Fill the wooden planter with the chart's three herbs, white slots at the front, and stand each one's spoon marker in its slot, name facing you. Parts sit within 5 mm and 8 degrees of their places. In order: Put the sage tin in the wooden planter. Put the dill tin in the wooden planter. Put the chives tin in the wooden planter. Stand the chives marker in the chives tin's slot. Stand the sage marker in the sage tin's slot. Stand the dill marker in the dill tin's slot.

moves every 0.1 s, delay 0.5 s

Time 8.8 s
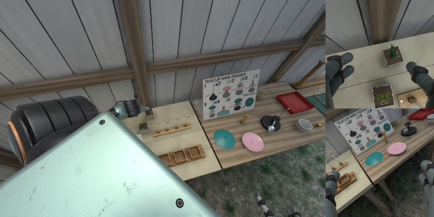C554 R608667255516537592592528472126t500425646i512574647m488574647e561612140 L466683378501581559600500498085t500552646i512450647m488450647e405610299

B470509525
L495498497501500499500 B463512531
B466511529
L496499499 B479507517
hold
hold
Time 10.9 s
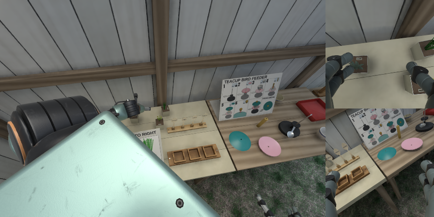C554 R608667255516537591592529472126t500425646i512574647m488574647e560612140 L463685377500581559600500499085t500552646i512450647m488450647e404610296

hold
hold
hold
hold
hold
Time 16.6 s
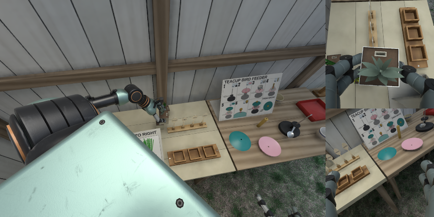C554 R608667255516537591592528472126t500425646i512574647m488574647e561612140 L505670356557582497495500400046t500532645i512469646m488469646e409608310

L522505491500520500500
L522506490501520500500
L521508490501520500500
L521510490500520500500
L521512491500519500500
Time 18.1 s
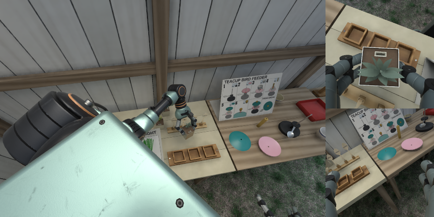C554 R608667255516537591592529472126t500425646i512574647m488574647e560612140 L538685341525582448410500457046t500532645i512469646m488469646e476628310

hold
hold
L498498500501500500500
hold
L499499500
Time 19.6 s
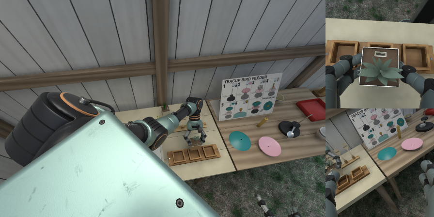C554 R608667255516537592592529472126t500425646i512574647m488574647e560612140 L548699327510582444401500483046t500532645i512469646m488469646e490626305

L499513500
L499511500
L499508499
L499504499
hold
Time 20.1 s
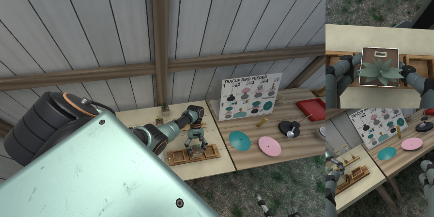C554 R608667255516537592592529472126t500425646i512574647m488574647e560612140 L548706321510582443401500483046t500532645i512469646m488469646e491626303

L499500500
hold
hold
Lt500480494i500516496m500516496
Lt500493499i500506499m500506499
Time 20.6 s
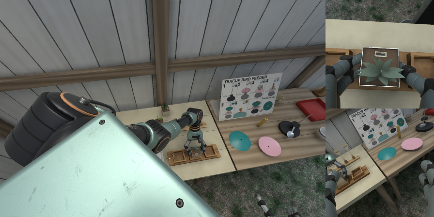C554 R608667255516537592592529473126t500425646i512574647m488574647e560612140 L549711321510582443401500483046t500532645i512469646m488469646e493624305

L499499500t500501500i500499500m500499500
Lt500502500i500498500m500498500
Lt500502500i500497500m500497500
L498497501t500503500i500496500m500496500
L497489506t500508500i500492500m500492500
L496479513
L495472518500498500500t500505500
L492471520500495500500
L486470522500489500500
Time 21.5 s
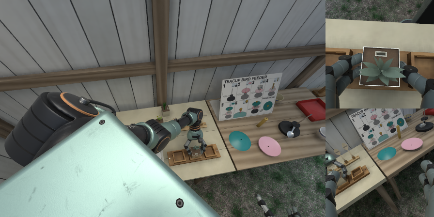C554 R608667255516537592592529472126t500425646i512574647m488574647e560612140 L549711321510582444401500483052t500535645i512466646m488466646e493624305

L480470522500484499500
L476470521499482499500
L475471521499481499500t500501500i500498500m500498500
L474473522499481499500
L472474523499481499500t500503500i500497500m500497500
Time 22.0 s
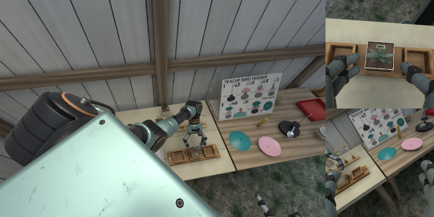C554 R608667255516537592592529473126t500425646i512574647m488574647e560612140 L546699329513582445402500478066t500542645i512459646m488459646e485627306

L470476524499481499500
L468478525499481499500t500503500i500497500m500497500
L465482524499481499500
L462487524500481499500t500503500i500496500m500496500
L461494523500481499500
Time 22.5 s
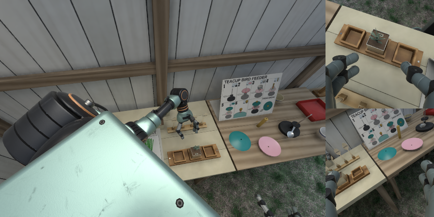C554 R608667255516537592592529473126t500425646i512574647m488574647e560612140 L533683342533582453417501445069t500544645i512458646m488457646e464631308

L460500522499480499500t500504500i500496500m500496500
L461507520499480499500
L464513517500481499500t500503500i500497500m500497500
L466518514500482500500t500502500
L467522512500481501500
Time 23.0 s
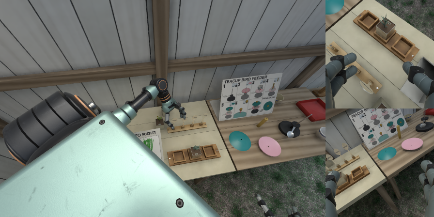C554 R608667255516537592592529473126t500425646i512574647m488574647e560612140 L518675354547581465438502422076t500547645i512454646m488454646e437624313

L469524511500481501500
L473524509500481500500
L475525507500481501500
L478524505500482501500
L483519503500485501500
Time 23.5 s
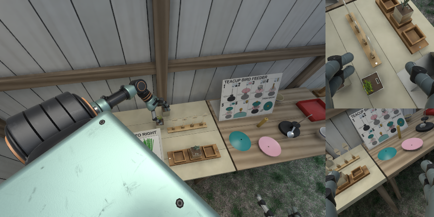C554 R608667255516537592592528473126t500425646i512574647m488574647e561612140 L497682365557581484472501404084t500551645i512450646m488450646e418614313

L488514502500489501500
L494508501
L498503500500498500500
hold
hold
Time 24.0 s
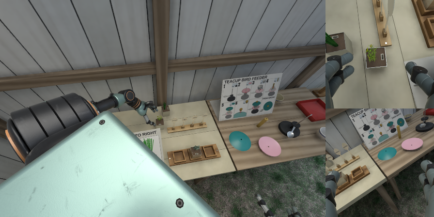C554 R608667255516537592592528473126t500425646i512574647m488574647e561612140 L486694369558581501502500400084t500551645i512450646m488450646e412613308

L508510500
L517521500500499501500t500495500i500505500m500505500
L525531500i500503500m500503500
L526533501t500488500i500508500m500508500
L522528500t500498500m500505500
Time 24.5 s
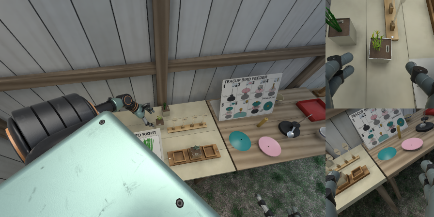C554 R608667255516537592592528472126t500425646i512574647m488574647e560612140 L483697370557582505509500400084t500551645i512450646m488450646e412613307

L515518500t500499500i500505500m500505500
L506508500t500501500i500504500m500504500
Li500501500m500501500
Lt500491499i500507500m500506500
Lt500497500i500503500m500503500
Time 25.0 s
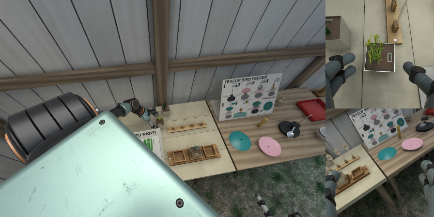C554 R608667255516537591592528472126t500425646i512574647m488574647e560612140 L493710370557582505510500401071t500543646i512455646m488455646e430625305

Lt500490500i500511500m500511500
Lt500488500i500512500m500512500
Lt500488500i500511500m500512500
Lt500497499i500502499m500502499
L499500499t500487497i500509498m500508498
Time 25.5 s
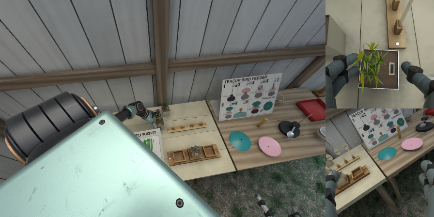C554 R608667255516537592592528472126t500425646i512574647m488574647e561612140 L496714370557582506510500401062t500540645i512461646m488461646e433626305

Lt500477492i500516495m500516495
Lt500475492i500519495m500518495
Lt500473491i500522494m500521494
Lt500474492m500521495
hold
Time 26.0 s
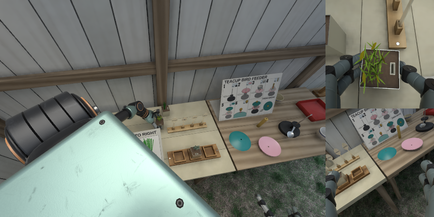C554 R608667255516537592592528472126t500425646i512574647m488574647e560612140 L496714370557582506510500401047t500533645i512469646m488468646e433626305

hold
L500485499
L499470499
L499456497500499500500
L499447494500498499500
L502442490500497499500
L505444486500497499500
L511447482500497500500
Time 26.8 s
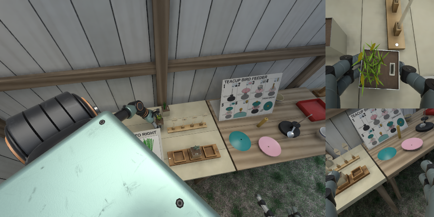C554 R608667255516537591592529472126t500425646i512574647m488574647e560612140 L496708370556582506510500401046t500532645i512469646m488469646e428625304

L516452476500497500500
L524464468
L530477461499498499500
L532496458
L532511457
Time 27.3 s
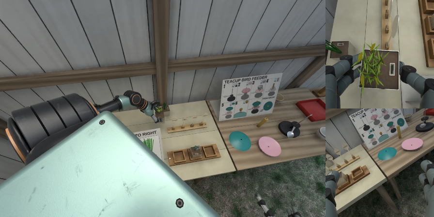C554 R608666255516537592592528473126t500425646i512574647m488574647e561612140 L498681365556582509515501401046t500532645i512469646m488469646e410610308

L529522457
L526528458
L521533459
L517536460500501500500
L513539460
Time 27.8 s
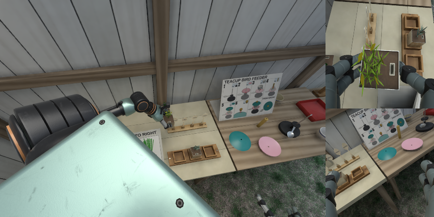C554 R608667255516537591592528472126t500425646i512574647m488574647e561612140 L513673346556582511518500402046t500532645i512469646m488469646e415620294

L510537465500501500500
L505533473
L502526483
L499515492
hold
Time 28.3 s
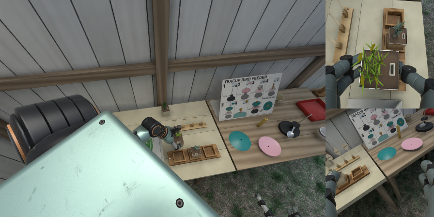C554 R608667255516537591592529472126t500425646i512574647m488574647e560612140 L524691325556582510518500402046t500532645i512469646m488469646e435632263

hold
hold
hold
hold
L501503501
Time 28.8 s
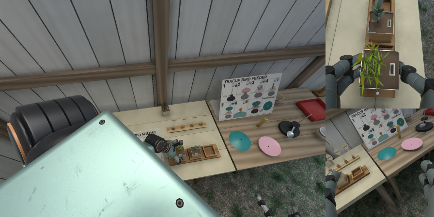C554 R608667255516537592592529473126t500425646i512574647m488574647e560612140 L525702317556582510517500401046t500532645i512469646m488469646e441631255

L501507501
L501510501
L500510500
L499510500
L499511500
L499510501
L499507500
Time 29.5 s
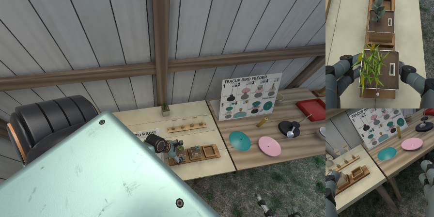C554 R608667255516537592592529472126t500425646i512574647m488574647e560612140 L526705317556582510517500401046t500532645i512469646m488469646e442632256

L499503500
hold
hold
Lt500487497i500511498m500511498
Lt500501500i500501500m500501500
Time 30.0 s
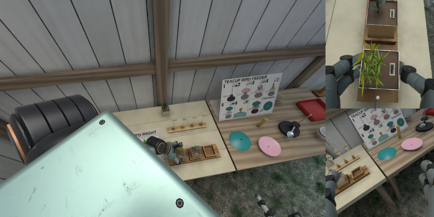C554 R608667255516537592592529473126t500425646i512574647m488574647e560612140 L526710317556582510517500401046t500532645i512469646m488469646e443632257

L500499500t500501500i500499500m500499500
Lt500502500i500497500m500497500
Lt500503500i500496500m500496500
L498497500t500507500i500492500m500492500
L492489499t500508500i500492500m500492500
L486480498t500505500
L484473498500499500500
L486468501500498500500m500499500
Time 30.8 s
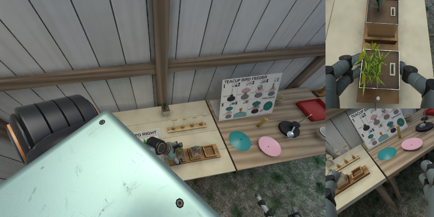C554 R608667255516537592592529473126t500425646i512574647m488574647e560612140 L526710317556582510517500401051t500535645i512467646m488467647e443632257

L495462511500496501500
L503459523499494503500t500501500i500499500m500499500
L503459534499493503500
L498465541499494502500t500502500i500498500m500498500
L491472545500495501500t500502500
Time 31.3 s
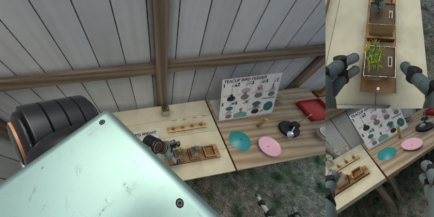C554 R608667255516537592592529473126t500425646i512574647m488574647e560612140 L521701316556582510518500402066t500542645i512459646m488459646e435629255

L483479547500496500500t500503500i500497500m500497500
L477486547500497499500
L472492547500497498500t500503500i500497500m500497500
L468498545501498498500
L464503541501499498500t500503500i500497500m500497500
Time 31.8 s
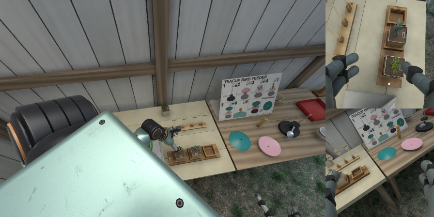C554 R608667255516537592592529473126t500425646i512574647m488574647e560612140 L519681334551585515529500404069t500544645i512457646m488457646e429631272

L462507537501499498500t500502500m500498500
L459509535501498497500t500502500i500497500m500497500
L457511530502498497500i500498500m500498500
L454513528502498497500t500503500i500497500m500497500
L454515523501497498500t500502500i500498500m500498500
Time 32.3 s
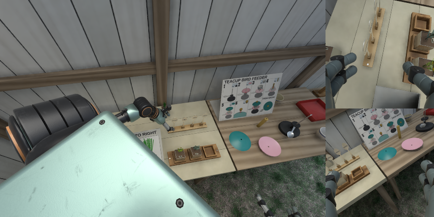C554 R608667255516537592592528473126t500425646i512574647m488574647e561612140 L507677355552583518532500405075t500547645i512454646m488454647e411616300

L452517518501497498500t500503500i500498500m500498500
L450518511501496498500
L448518505501495498500
L451517495501493499500i500499500m500499500
L454516488501492500500
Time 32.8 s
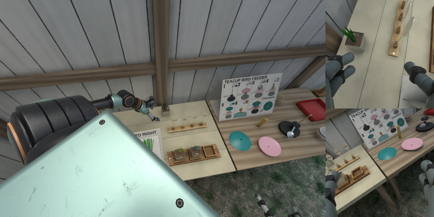C554 R608667255516537592592528473126t500425646i512574647m488574647e561612140 L485683372556580521535500406082t500550645i512451647m488451647e402599310

L463512484501493501500
L474507485500495500500
L487503490500497500500
hold
hold
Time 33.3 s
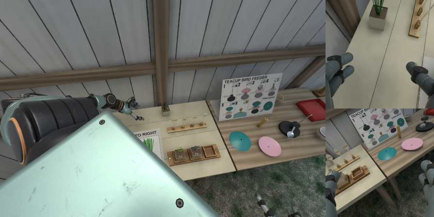C554 R608667255516537592592528473126t500425646i512574647m488574647e561612140 L459693375556579527544500410085t500552645i512449647m488449647e396592309

hold
hold
B500500499
B505501489
B514503472
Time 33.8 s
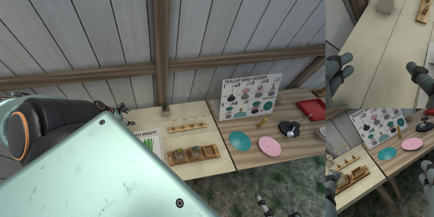C554 R608667255516537592592528473126t500425646i512574647m488574647e561612140 L449696371553579531549500413086t500552645i512449647m488449647e394589308

B523504455
B529504444
B530504444
B526504451
B516502469
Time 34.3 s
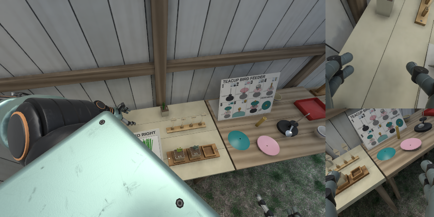C554 R609666256516537592592528473126t500425646i512574647m488574647e562612142 L450696372554578531549500413086t500552645i512449647m488449647e395589309

B506501486
hold
hold
hold
hold
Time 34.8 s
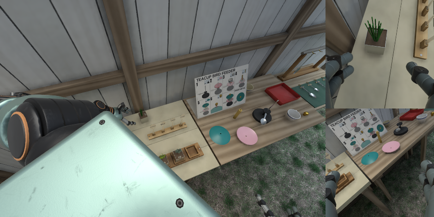C555 R608667254516538591592529472126t500425646i512574647m488574647e559612137 L449696370553579530549500413086t500552645i512449647m488449647e393589305

hold
hold
hold
hold
L499501504501502499500
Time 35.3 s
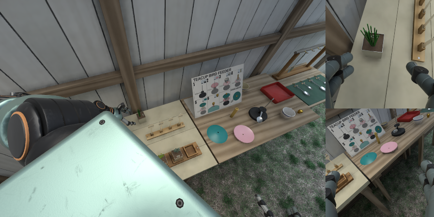C554 R609666255516537592592528473126t500425646i512574647m488574647e562612141 L450696371554579531549500413086t500552645i512449647m488449647e395589308

L500503510501504499500
L501505514500504499500
L501504512500503499500
L500502507
hold
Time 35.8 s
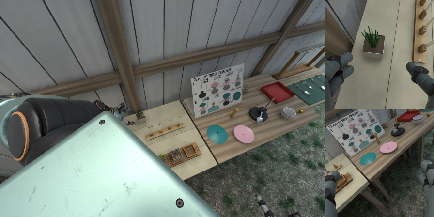C554 R608666255516537592592528473126t500425646i512574647m488574647e561612140 L450696373555578530548500412086t500552645i512449647m488449647e395590308

hold
hold
hold
L509509504500501500500
L518520509t500495500i500504500m500504500
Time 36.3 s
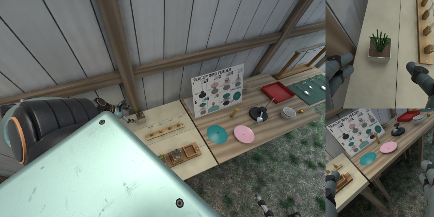C554 R608667255516537591592528472126t500425646i512574647m488574647e561612140 L450698376557578528545500411086t500552645i512449647m488449647e398596307

L525530512500501500500t500494500i500505500m500505500
L527534513t500491500i500509500m500509500
L522527509t500492500i500505500m500505500
L515517505t500499500i500505500m500505500
L506507502t500501500i500504500m500504500
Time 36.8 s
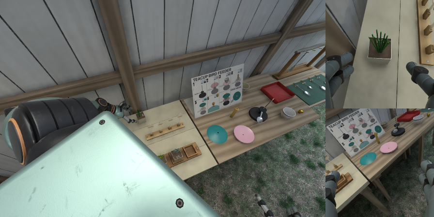C554 R608666255516537592592528472126t500425646i512574647m488574647e561612140 L453702378557577528544500410084t500551645i512450647m488450647e402603306

L501502500t500501500i500501500m500501500
Lt500494500i500503500m500503500
Lt500497500i500503500m500503500
Lt500490500i500512500m500512500
Lt500488500i500512500m500512500
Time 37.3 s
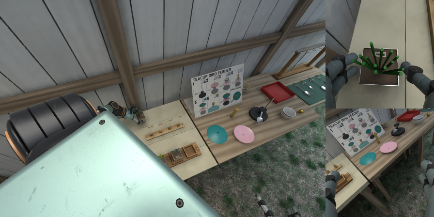C554 R608667255516537591592528472126t500425646i512574647m488574647e560612140 L462714383557577527543500410068t500544645i512459647m488459647e418618307

Lt500488500i500512500m500512500
Lt500501500i500501500m500499500
Lt500491497i500507498m500507498
Lt500480494i500514496m500515496
Lt500472491i500520494m500521494
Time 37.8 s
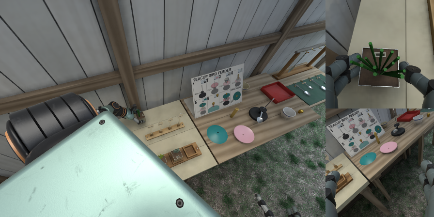C554 R608667255516537592592528472126t500425646i512574647m488574647e561612140 L462714383557578527543500410048t500534646i512468647m488468647e418618307

hold
Li500521494m500521494
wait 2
L502486498500503500500
L505472496500507500500
L509459493500512500500
L514452489500516500500
L518451487500519500500
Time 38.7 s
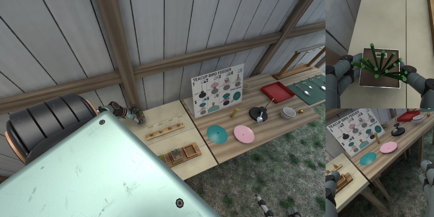C554 R608667255516537592592528472126t500425646i512574647m488574647e561612140 L462714383557578527543500410046t500532645i512470646m488469646e418618307

L522453485500520500500
L525456485500520499500
L526459484500520499500
L529460484500520499500
L531464483499520500500
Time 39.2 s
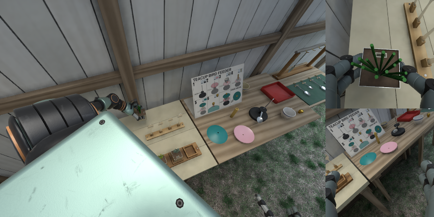C554 R608666255516537592592528473126t500425646i512574647m488574647e561612140 L470692378561578512518501402046t500532645i512470646m488469646e406604310

L533468483499519500500
L535472482500519500500
L536479481500519499500
L537485481500519499500
L539491480500520500500
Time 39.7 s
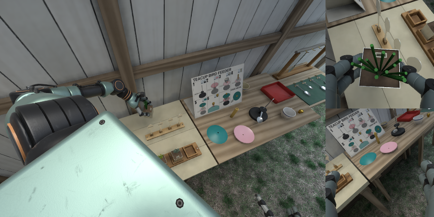C554 R608667255516537592592528472126t500425646i512574647m488574647e561612140 L483674370562578491486500401046t500532645i512470646m488469646e403592319

L540497480500520500500
L540506480500519500500
L540513479500519500500
L538520479500519500500
L536527480500519500500
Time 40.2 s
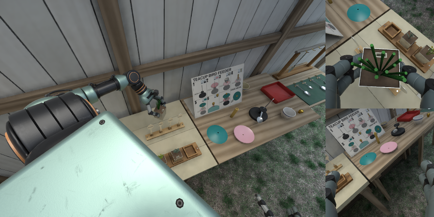C554 R608667255516537591592528472126t500425646i512574647m488574647e561612140 L504664359555578468450500414046t500532645i512470646m488469646e416608319

L535534480500520500500
L532538481501519500500
L529542481501518500500
L524542483501516501500
L518536485501513501500
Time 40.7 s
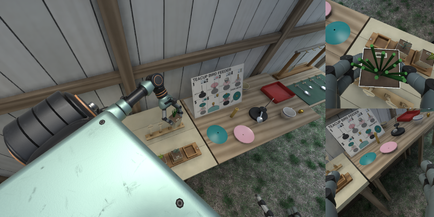C554 R608667255516537591592528472126t500425646i512574647m488574647e560612140 L523675348541577451423500436046t500532645i512470646m488469646e448627314

L512526488501508500500
L505513493501504500500
L500503497
L498499500
hold
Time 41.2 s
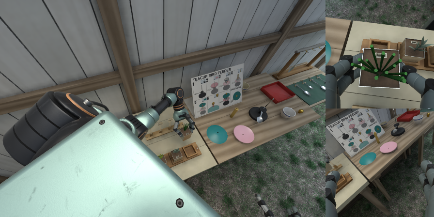C554 R608667255516537591592529472126t500425646i512574647m488574647e560612140 L536695339525577442408500461046t500532645i512470646m488469646e475627312

hold
hold
L503501491
L507503481
L510504474
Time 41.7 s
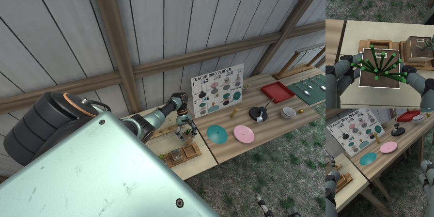C554 R608667255516537592592528473126t500425646i512574647m488574647e560612140 L537697338524578442407500463046t500532645i512470646m488469646e478627312

L510504475
L509508477
L507512482
L503513490
L500513497
